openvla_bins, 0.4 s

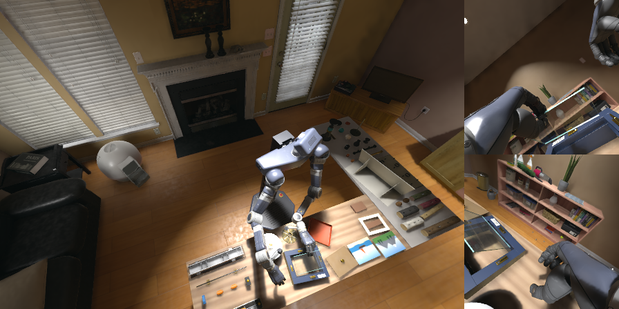R 301 759 1207, 26 48 84, 51 67 -53, 46, tips 15 17 125, 21 77 126, 3 78 126, -13 78 122, -28 80 109. L 516 669 1266, 23 97 -5, -6 7 100, 0, tips 15 -40 123, 23 -53 125, 7 -54 125, -10 -43 56, -22 -42 51. Base. Camera 1587, -3 -61 -79

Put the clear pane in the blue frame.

128 128 128 128 128 128 121 128 128 128 128 128 128 128 128 128 128 128 128 128 128 128 126 140 139 127 127 127 0 128 128 128 128 128 128 128 128 128 128 128 128 128 128 128 128 128 128
